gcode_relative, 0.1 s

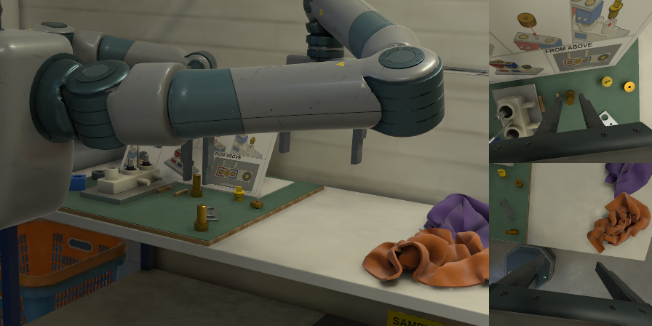R 417 -434 220, 0 0 -100, 0 -100 0, 128. L 653 -18 58, 0 0 -100, 0 -100 0, 43. Base. Camera -775 -967 495, 84 49 -23, 51 -86 4

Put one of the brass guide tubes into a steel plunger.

G4 P0
